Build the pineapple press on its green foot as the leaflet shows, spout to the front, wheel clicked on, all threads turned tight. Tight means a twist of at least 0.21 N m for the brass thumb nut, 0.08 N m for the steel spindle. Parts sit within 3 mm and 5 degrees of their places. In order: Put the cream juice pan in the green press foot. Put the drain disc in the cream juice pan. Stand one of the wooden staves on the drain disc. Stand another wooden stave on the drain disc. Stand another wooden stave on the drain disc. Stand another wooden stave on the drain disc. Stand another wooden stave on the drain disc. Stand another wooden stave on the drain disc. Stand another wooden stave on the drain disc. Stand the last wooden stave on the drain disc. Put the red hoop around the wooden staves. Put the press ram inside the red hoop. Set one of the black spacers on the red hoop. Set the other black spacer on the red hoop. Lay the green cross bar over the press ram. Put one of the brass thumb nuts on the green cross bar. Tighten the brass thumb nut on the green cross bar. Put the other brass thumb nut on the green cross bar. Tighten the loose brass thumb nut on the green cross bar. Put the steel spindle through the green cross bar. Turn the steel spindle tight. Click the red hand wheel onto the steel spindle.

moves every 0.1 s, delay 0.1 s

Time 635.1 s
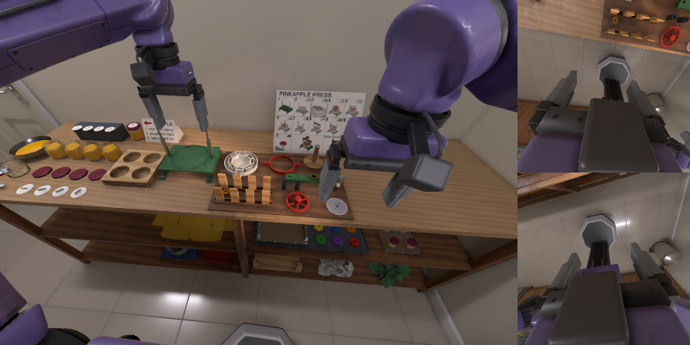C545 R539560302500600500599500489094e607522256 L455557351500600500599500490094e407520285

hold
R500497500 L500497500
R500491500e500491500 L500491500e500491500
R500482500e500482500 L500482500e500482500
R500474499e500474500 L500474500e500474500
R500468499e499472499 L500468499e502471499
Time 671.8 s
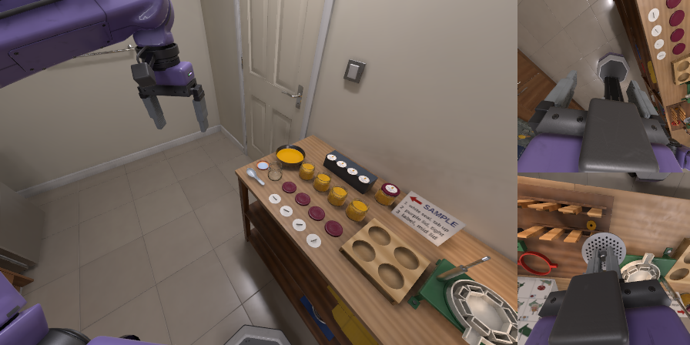C545 R646632222501600499422501562013e601523268 L455557351500600500599500489094e407520285

R502500508500496500500
R504499520500492500500
R508499540500484500500
R511499557500477500500
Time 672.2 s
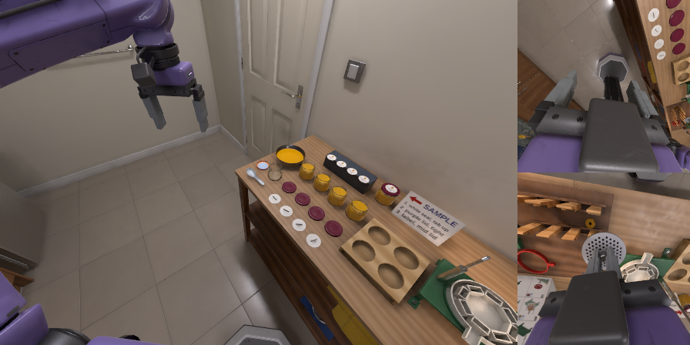C545 R647632226501600499418501558013e598523270 L455557351500600500599500489094e407520285

R514500571500471500500e479502521
R515500578500469500500e480505522
R515500580500468501500e484507520
R515500578501469501500e488509517
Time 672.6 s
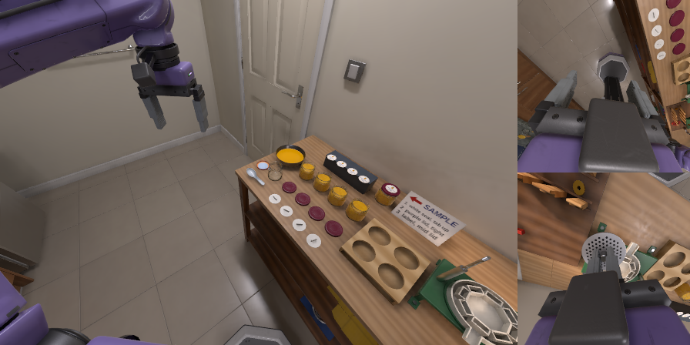C545 R651632246501600499405501532013e593524276 L455557351500600500599500489094e407520285

R513501569501474500500
R511504558501480500500
R508513542501487500500
R506525527501491500500
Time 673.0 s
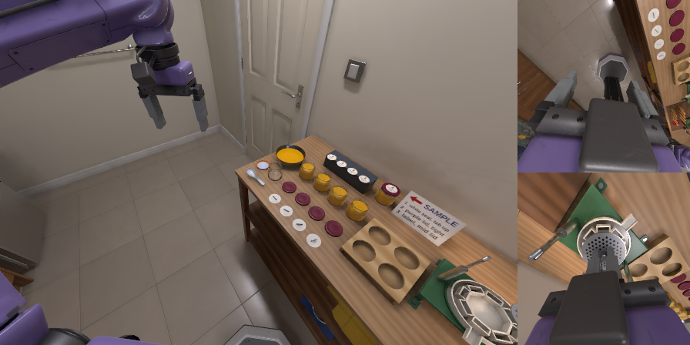C545 R656633273501600499400501497013e590528282 L455557351500600500599500489094e407520285

R504540514
R502549505
R500545501
R500533499e514519505
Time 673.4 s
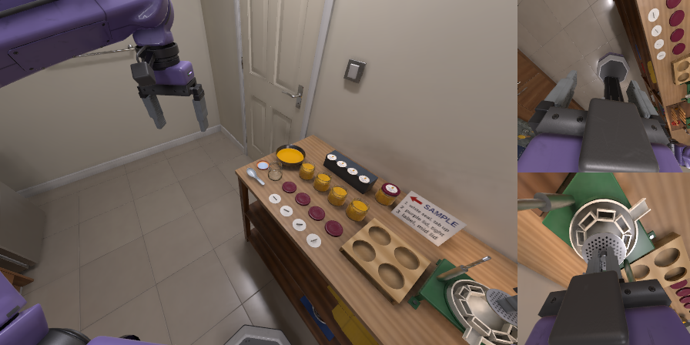C545 R658644279500600500400500491013e595533284 L455557351500600500599500489094e407520285

R500517500e506511504
hold
hold
hold
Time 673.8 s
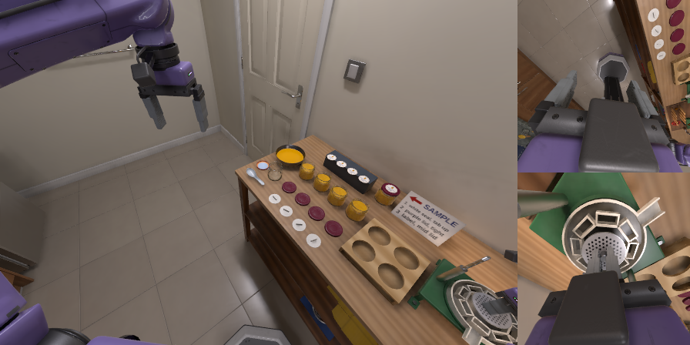C545 R658653279501600500400501492013e598539285 L455557351500600500599500489094e407520285

R500499499
hold
hold
hold
hold
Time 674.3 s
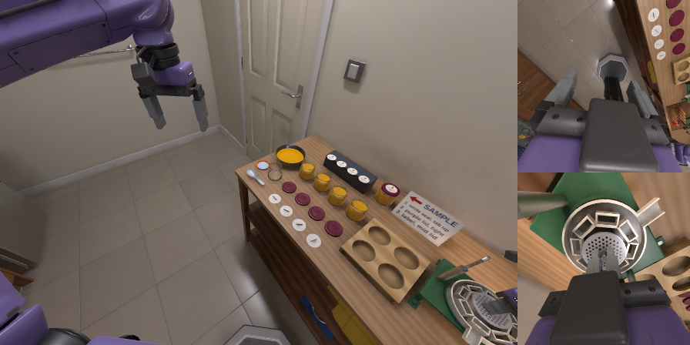C545 R658653279501600500400501492013e598538285 L455557351500600500599500489094e407520285

R499500499
R499502498
R499504498
R500505499
R500505499
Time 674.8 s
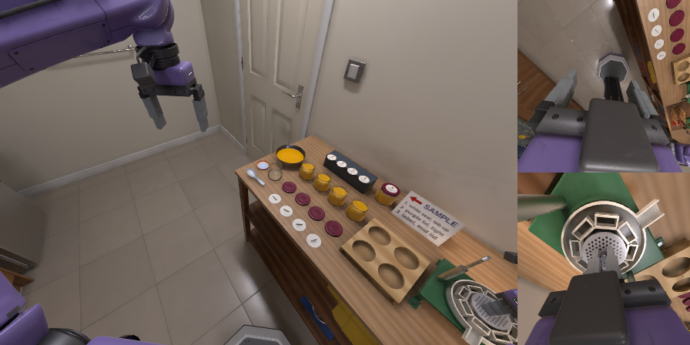C545 R657654278501600500400501492013e599539285 L455557351500600500599500489094e407520285

R500505500
R500506500
R500506500
R500506500
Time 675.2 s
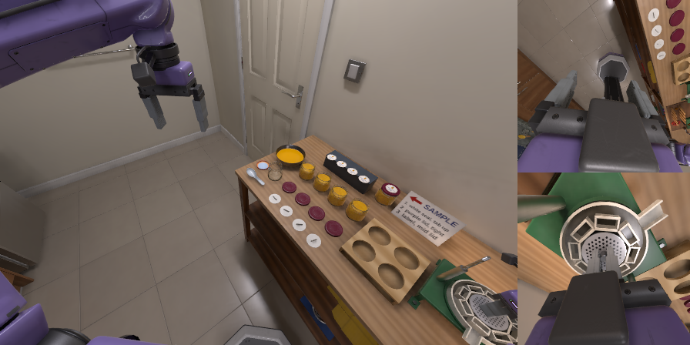C545 R657656278501600500400501492013e600540285 L455557351500600500599500489094e407520285

R500506500
R500506500
R500505500
R500505500
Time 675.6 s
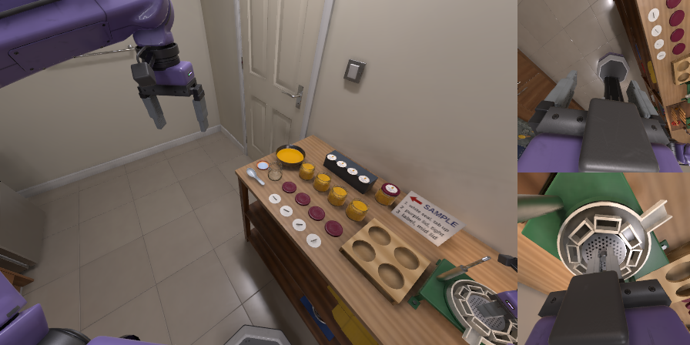C545 R657659278501600500400501492013e601541285 L455557351500600500599500489094e407520285

R500505500
hold
R499502500500500500513
hold
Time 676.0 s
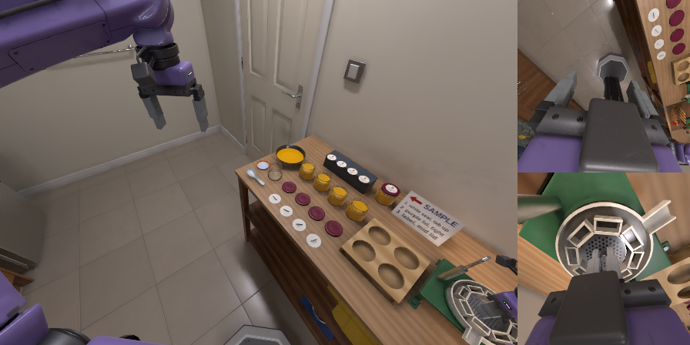C545 R658660278501600500400501492013e602542285 L455557351500600500599500489094e407520285

hold
hold
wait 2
R500492500
R500480500
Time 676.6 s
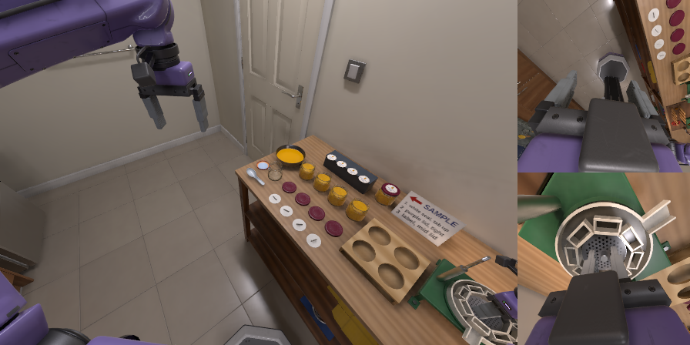C545 R657660278501600500400501492026e602542285 L455557351500600500599500489094e407520285

R500458500
R500442499500500500496
R499437496e473467494
R498444491500498500500e476472493
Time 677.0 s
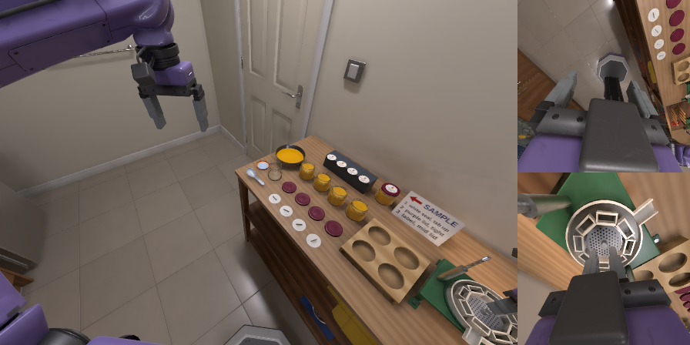C545 R657646278501600500400501492022e596535284 L455557351500600500599500489094e407520285

R495461482500497501500
R492478470500495501500
R488491454500492501500
R485497441500488500500
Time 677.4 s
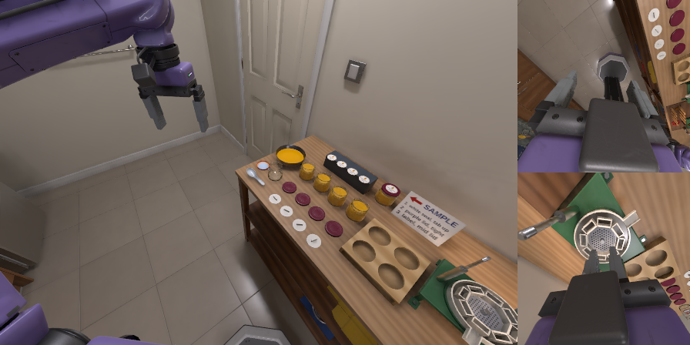C545 R656633271501600500401501488022e590526281 L455557351500600500599500489094e407520285

R482500432500486500500e508484474
R480503429500484500500
R479507427499484501500
R479510425499483500500
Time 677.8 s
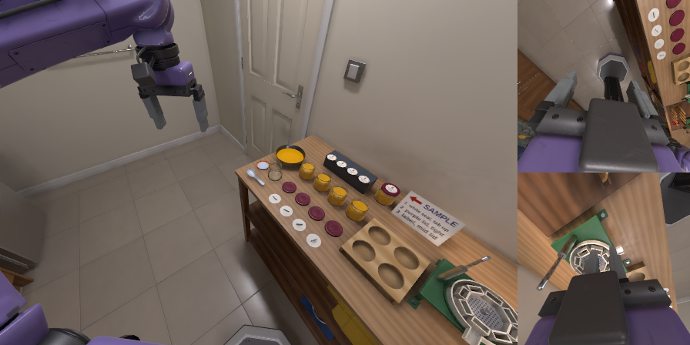C545 R650633248501600501404501471022e593520272 L455557351500600500599500489094e407520285

R479514423499483500500
R479517424500483500500e528500460
R481522432499485501500e532511472
R484525444499487501500e534521485
